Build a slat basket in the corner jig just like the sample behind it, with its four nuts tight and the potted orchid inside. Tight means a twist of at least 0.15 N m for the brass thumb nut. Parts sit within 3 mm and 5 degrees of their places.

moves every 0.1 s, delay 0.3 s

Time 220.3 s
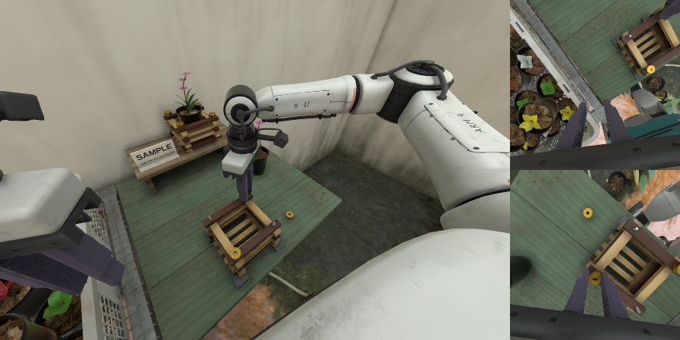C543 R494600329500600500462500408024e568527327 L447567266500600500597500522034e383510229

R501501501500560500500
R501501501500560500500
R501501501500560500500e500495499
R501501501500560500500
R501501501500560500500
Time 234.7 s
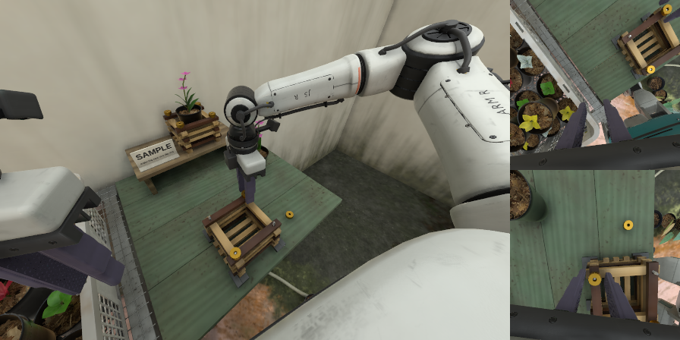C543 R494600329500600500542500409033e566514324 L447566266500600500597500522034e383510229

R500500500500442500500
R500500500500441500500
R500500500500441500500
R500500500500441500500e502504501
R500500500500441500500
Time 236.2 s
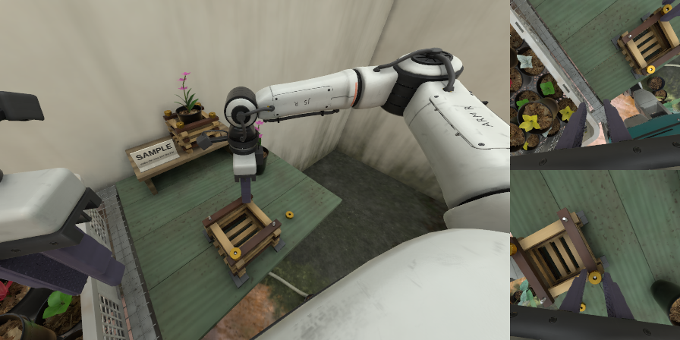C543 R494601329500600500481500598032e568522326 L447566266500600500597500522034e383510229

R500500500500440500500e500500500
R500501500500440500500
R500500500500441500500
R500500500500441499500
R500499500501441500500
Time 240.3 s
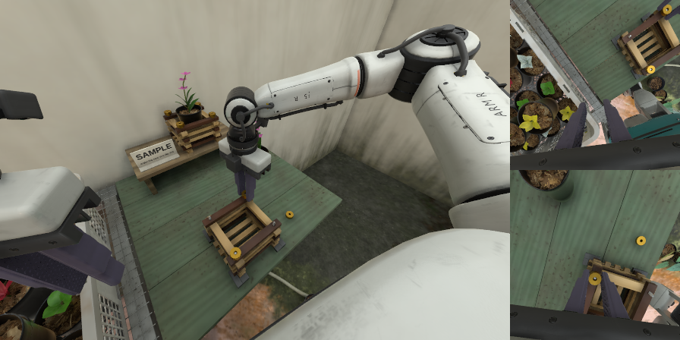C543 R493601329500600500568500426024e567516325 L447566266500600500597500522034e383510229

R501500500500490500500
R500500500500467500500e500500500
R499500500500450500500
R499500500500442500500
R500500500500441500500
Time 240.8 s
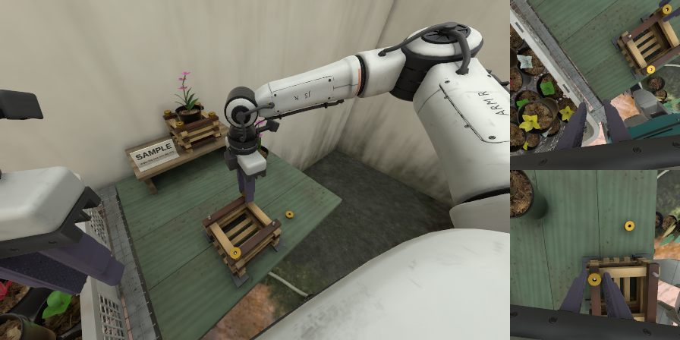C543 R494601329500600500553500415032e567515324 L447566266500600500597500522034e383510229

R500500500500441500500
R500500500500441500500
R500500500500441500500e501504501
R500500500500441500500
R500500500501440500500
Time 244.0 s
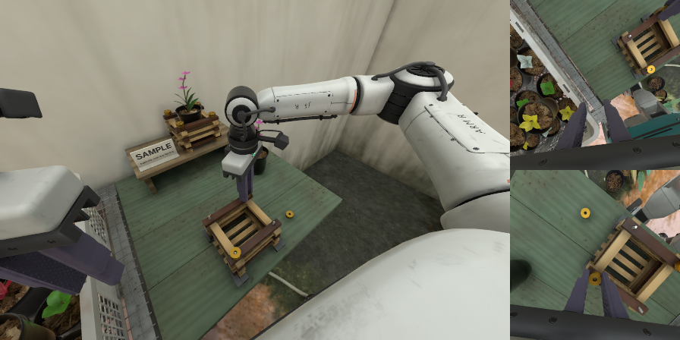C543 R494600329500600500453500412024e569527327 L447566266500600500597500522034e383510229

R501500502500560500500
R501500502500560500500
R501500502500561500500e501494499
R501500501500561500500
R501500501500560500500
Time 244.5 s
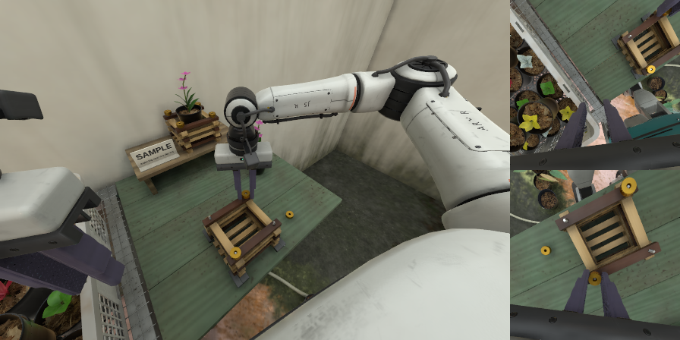C543 R493601329500600500400500503024e568525327 L447566266500600500597500522034e383510229

R502500501500560500500
R502500501500560500500e500494499
R502500501500560500500
R502500500500560499500
R502500500500560499500
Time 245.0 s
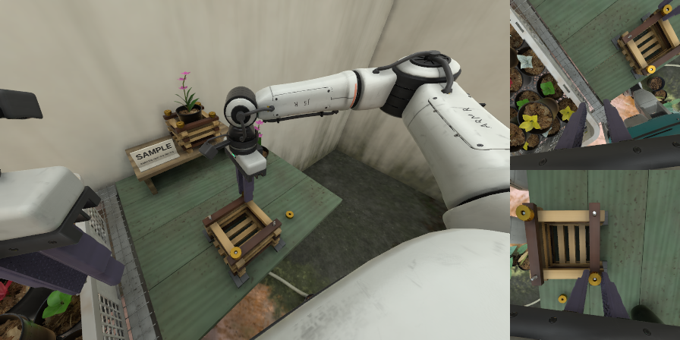C543 R493601329499600500459500591024e568523326 L447566266500600500597500522034e383510229

R502500500500560500500e500492498
R502500500500561500500
R502500499499561500500
R502500499499561500500
R502500499499559500500
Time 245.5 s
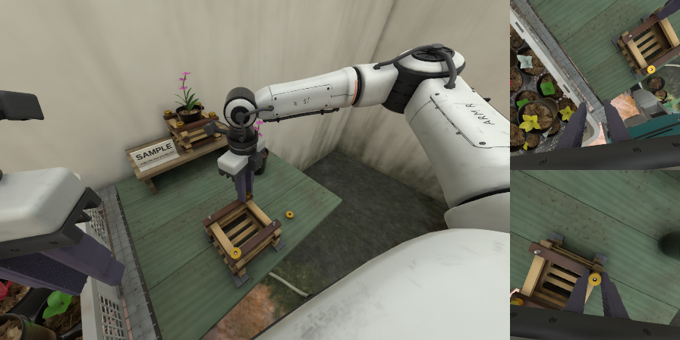C543 R493601329499600500564500577024e568520326 L447566266500600500597500522034e383510229

R501500500500554500500e498491498
R501500500500548499500
R501500500500543500500
R501500500499539500500
R501500500499536500500
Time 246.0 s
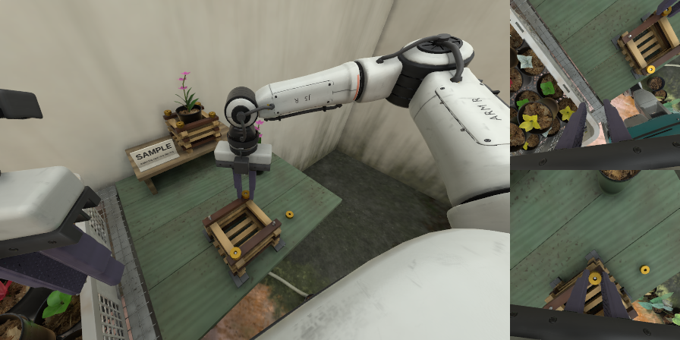C543 R493601329499600500598501479024e567517325 L447566266500600500597500522034e383510229

R501500500500533499500
R500500499500530500500
R500500499500528500500
R500500500500517500500
R500500500500506500500
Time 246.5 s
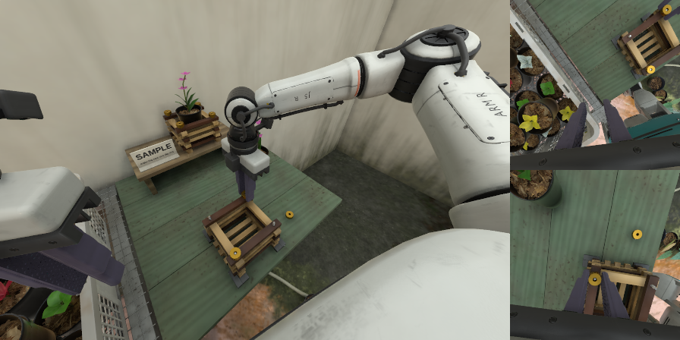C543 R494601329500600500561500420024e567515325 L447566266500600500597500522034e383510229

hold
hold
R500500500500500500514
R500500500500500500511
hold
hold
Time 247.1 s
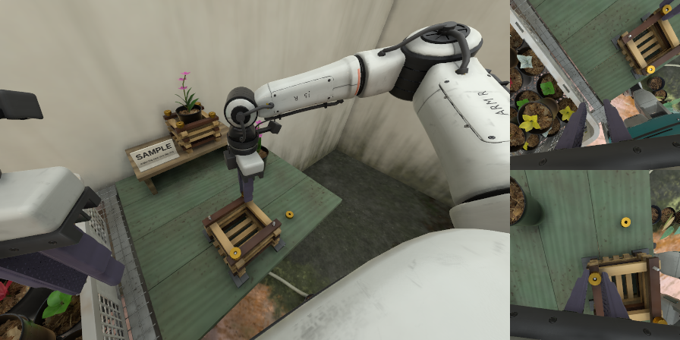C543 R494601329500600500538500407024e566515324 L447566266500600500597500522034e383510229

hold
hold
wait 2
R500492500
R501484500500497500504
R505480500500484500500
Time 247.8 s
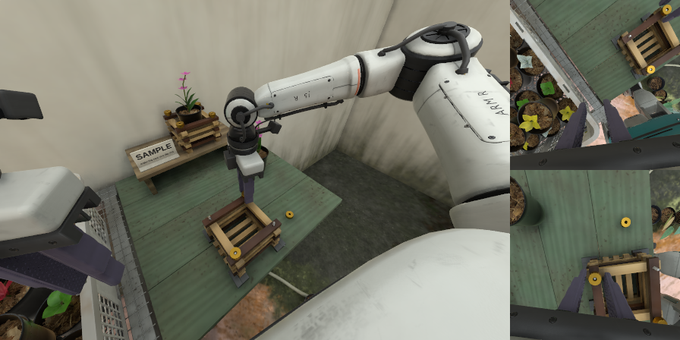C543 R494601329500600500538500407035e566515324 L447566266500600500597500522034e383510229

R509482499500469500500e511494496
R511488499500461500500
R512494499500458500497
R512499499500456499500
R512500499500456499500
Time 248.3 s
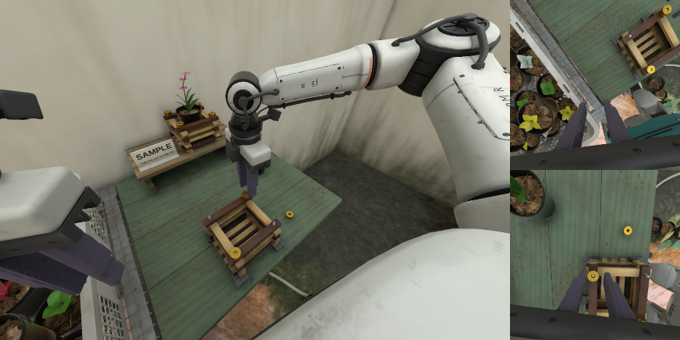C543 R496593329500600500559501419039e570512323 L447566266500600500597500522034e383510229

R512499500500456500507
R512499499500456500500e513505498
R513499499500456500500e512503497
R512499499500456500500e512503497
R512500499500456500500
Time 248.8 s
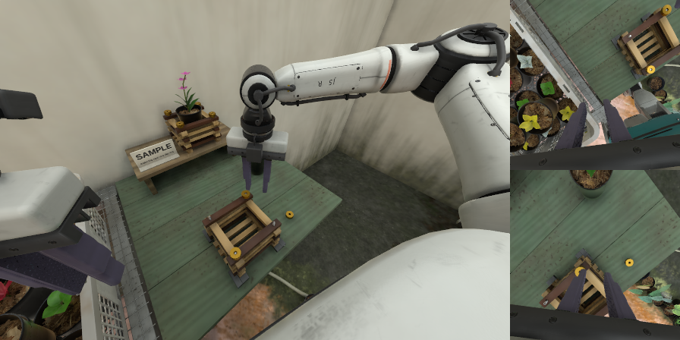C543 R502591328500600500599500488036e577516322 L447566266500600500597500522034e383510229

R512501500500456500500
R512503500500456499500
R513505499500456499500
R512508499500456500500e513506496
R512512499500456500500
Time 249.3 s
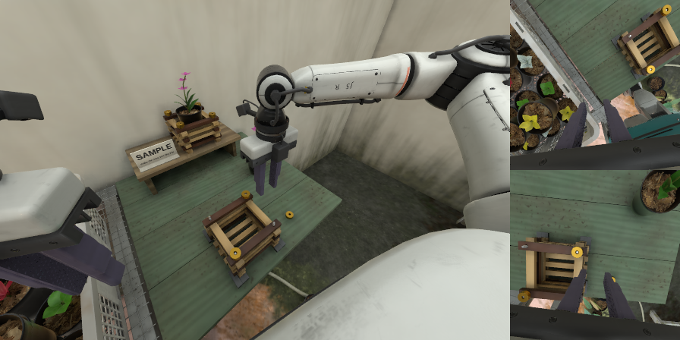C543 R509592328499600500575500566036e584519321 L447566266500600500597500522034e383510229

R512515499500456500500
R512516499499456500500
R512516499500457500500
R512516499500456500500e509507496
R512516499500456500500e510505495
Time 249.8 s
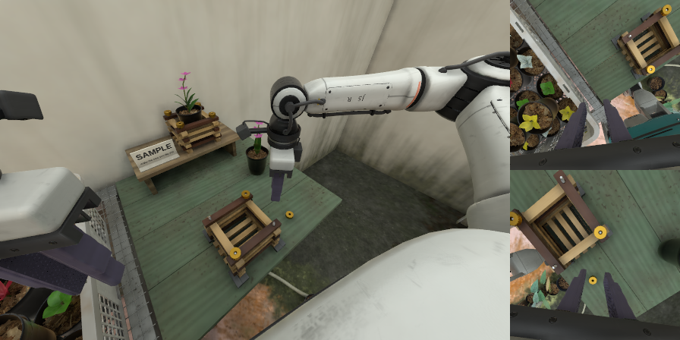C543 R516597327500600500501500600036e590523319 L447566266500600500597500522034e383510229

R512516500500456500500
R513516499500456500500
R512516499500456500500
R512515499500457500500
R511514499500460500500e507503495
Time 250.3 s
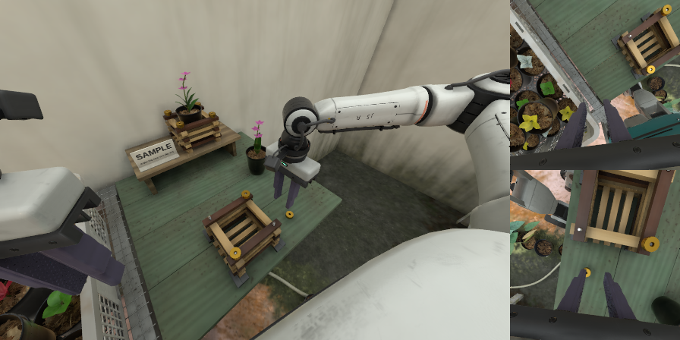C543 R522606327500600500427500568036e596528317 L447566266500600500597500522034e383510229

R508511499500470500500
R505507500500481500500
R503504500500491499500
hold
R500500500500500500500
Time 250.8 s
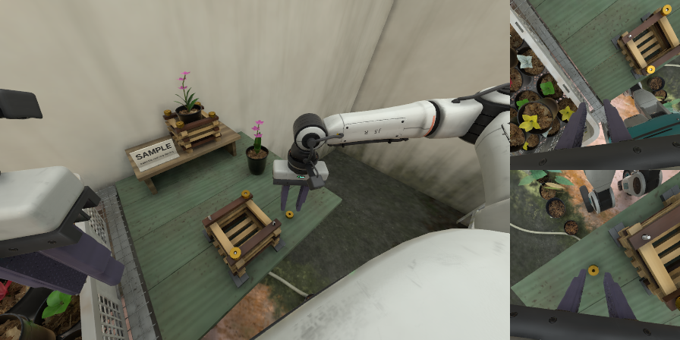C543 R528613326500600500400500501036e601531314 L447566266500600500597500522034e383510229

hold
hold
R500504500
R499510500
R499517500
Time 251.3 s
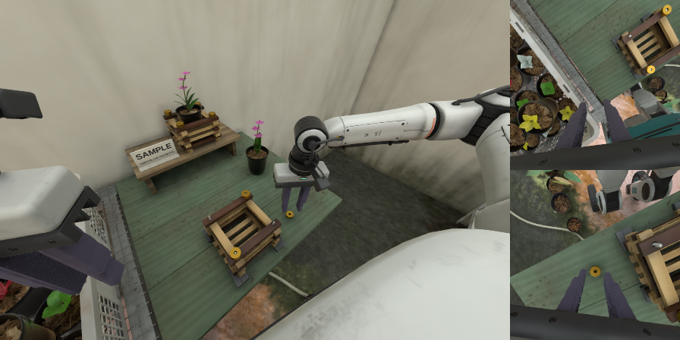C543 R529614326500600500400500493036e601532314 L447566266500600500597500522034e383510229

R500521500
R500518500501500501500
R500512500501500501464
hold
R500501501
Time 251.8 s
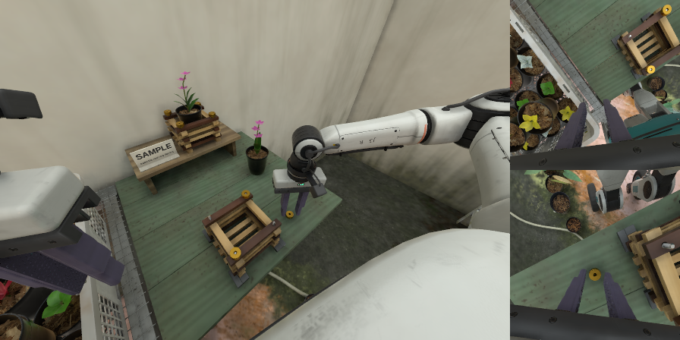C543 R529621326500600499400500493036e600534315 L447566266500600500597500522034e383510229

hold
hold
hold
hold
hold
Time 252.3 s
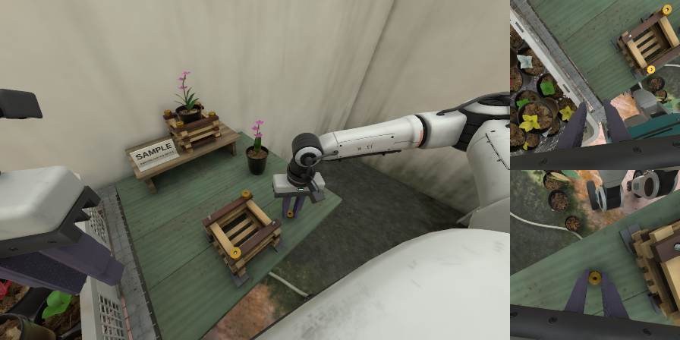C543 R529624327499600500400499493023e600535315 L447566266500600500597500522034e383510229

R500492500
R499483499500499500500
R497472497500494500500
R494465494500489499500
R492468492500485499500
R491475491499483499500
R490479491499482500500e491487504
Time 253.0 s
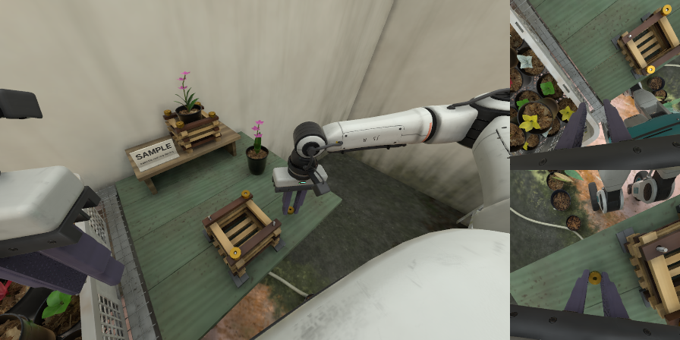C543 R528615326499600501401499487023e601533314 L447566266500600500597500522034e383510229

R489481491500481500500e493488504
R490483491500482500500
R490485491500482500500
R490487491500482500500
R490489491500482500500
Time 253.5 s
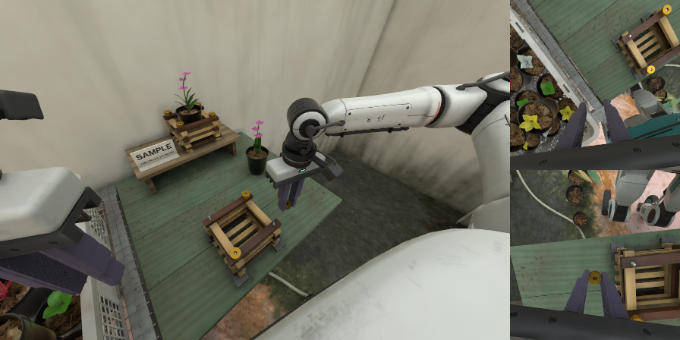C543 R522602321500600500411500455023e598527316 L447566266500600500597500522034e383510229

R490491491499482500500
R490493491500482500500
R490495491500482500500
R490496491500482500500
R490497491500482500500e489494504
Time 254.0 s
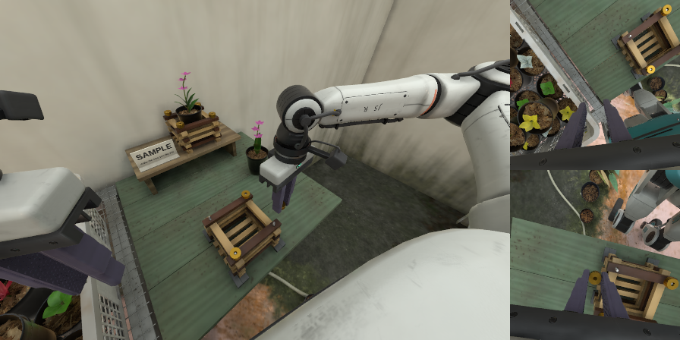C543 R517596316500600500432500427023e593524318 L447566266500600500597500522034e383510229

R490499491500482500500
R490500491500482500500
R490500490499482500500
R491501491499482500500
R491502492500484500500
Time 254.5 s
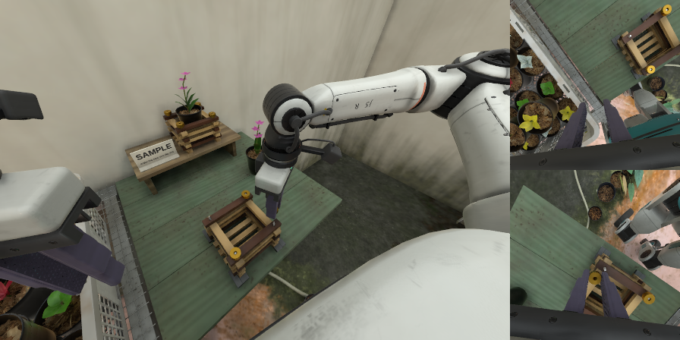C543 R511594311500600500461500408023e586522321 L447566266500600500597500522034e383510229

R493501494500488501500
R496501496500492500500
R498501498500496500500
hold
hold
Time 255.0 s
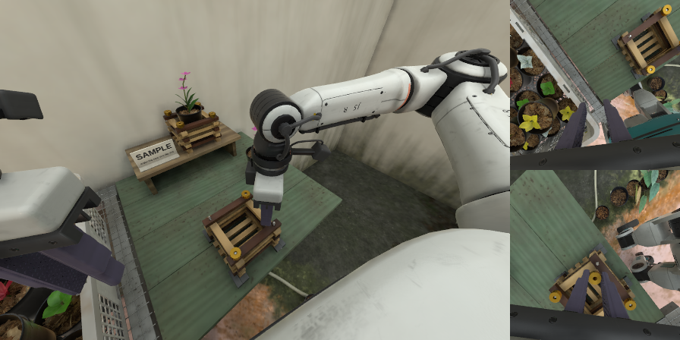C543 R507595307500600500488500401023e580522323 L447566266500600500597500522034e383510229

hold
R507500499
R513501499500501500500
R514502499
R511504498
R506507499e505500498
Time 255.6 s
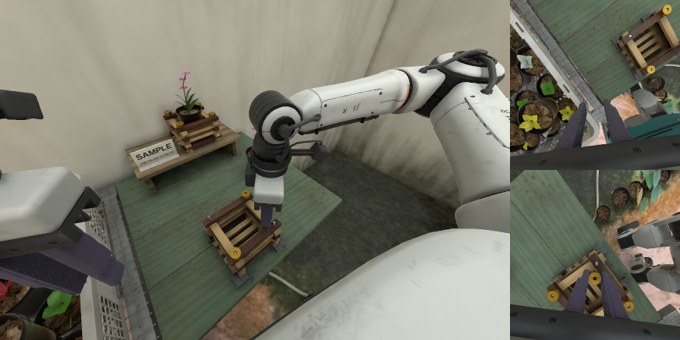C543 R508595306500600500490500400023e581523323 L447566266500600500597500522034e383510229

R502508500
R500507500
R500506500
R500503500
hold
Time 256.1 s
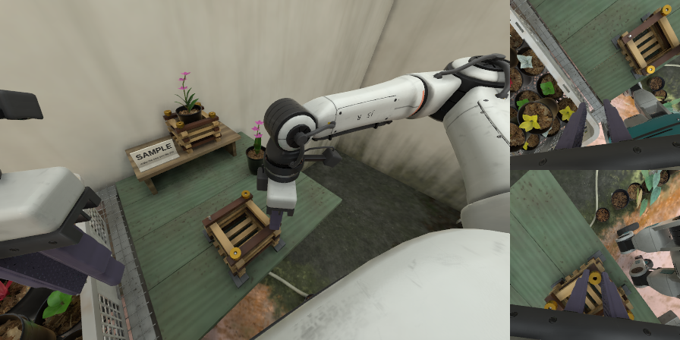C543 R512598306500600500490500401023e586524321 L447566266500600500597500522034e383510229

hold
R500500500501525500500
R500501500501550500500
R500501500500558500500e500495499
R500500500500559500500
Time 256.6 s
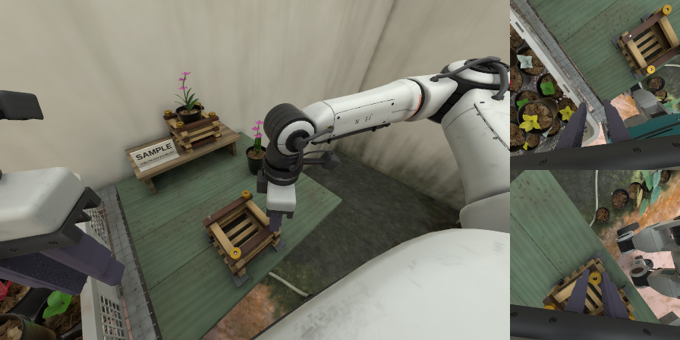C543 R512599306500600500485500401023e586524322 L447566266500600500597500522034e383510229

R500500500500560500500
R500500500500559500500
R500501500500559500500e500496500
R500501500500559500500
R501501500500559500500
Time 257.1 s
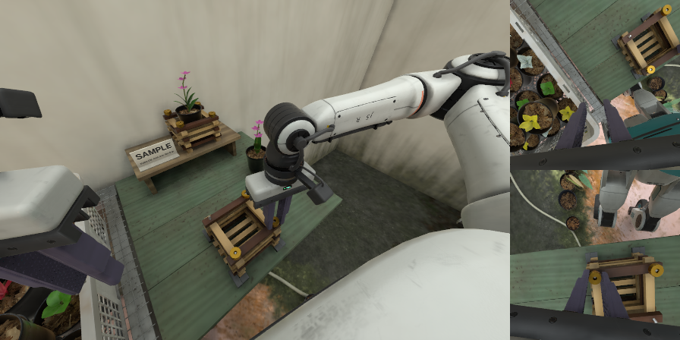C543 R512599306500600500405500469023e585523321 L447566266500600500597500522034e383510229

R501501500500560500500e500496499
R501500500500560500500
R501500500500559500500
R501500500500559500500e500496499
R501500500500559500500
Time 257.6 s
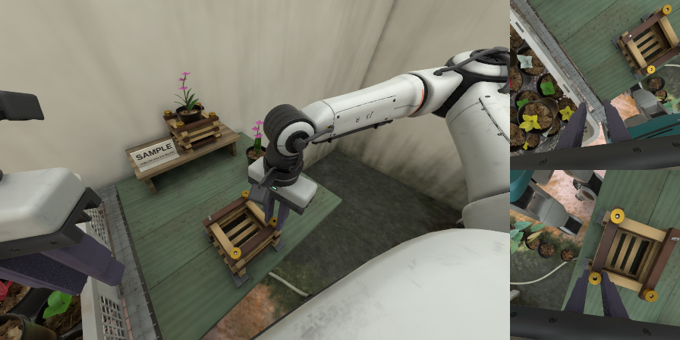C543 R512600306500600500431500573023e585522321 L447566266500600500597500522034e383510229

R501501500500559500500
R501501500500560500500e499494498
R501501500500560500500
R501501500500559500500
R501501500500559500500
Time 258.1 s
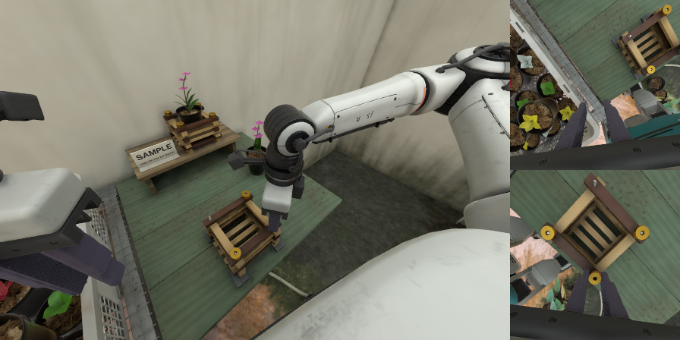C543 R512600306500600500535500594023e585520321 L447567266500600500597500522034e383510229

R501500500500559500500e498495499
R501500500500559500500
R501501500500559500500
R500501500500560500500e498495499
R500501500500557500515
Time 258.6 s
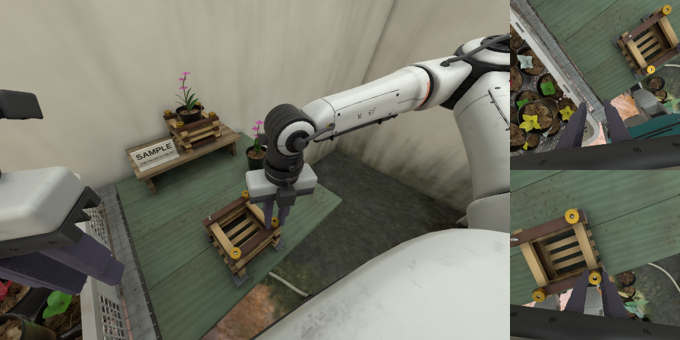C543 R512600306500600500600500509023e585518320 L447566266500600500597500522034e383510229

R500501500500543500509
R500501500500526500500
R500501500500507500500
R500501500500490500500
R500500500500468500500e500500500
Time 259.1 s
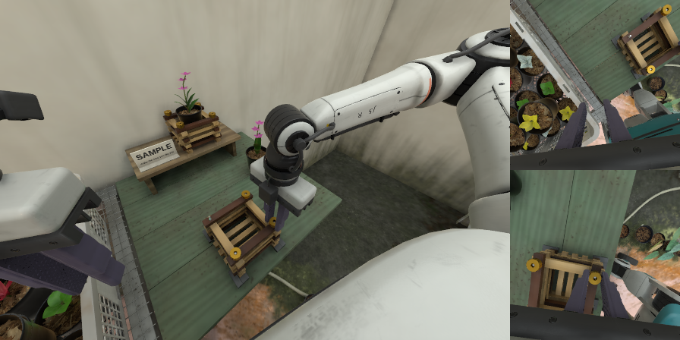C543 R512600306500600500565500424023e584516320 L447566266500600500597500522034e383510229

R500499500500450500500
R500499500500442500500
R500500501500441500500e500504501
R500500501500441500500
R500500500500441500500
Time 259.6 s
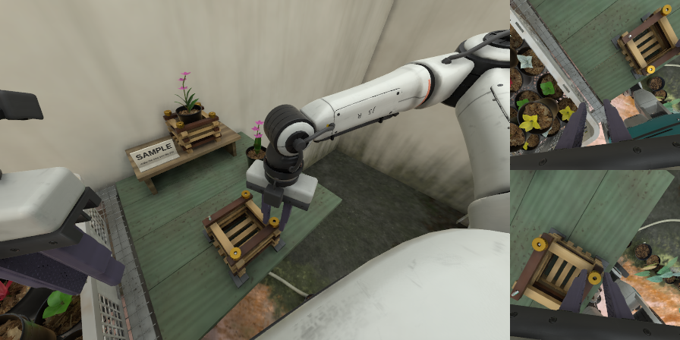C543 R512600306500600500594500465032e584516320 L447566266500600500597500522034e383510229

R500500499500441500500e501504501
R500500500500440500500
R500500500500440500500e501502500
R500500500500441500500
R500500500500441500500
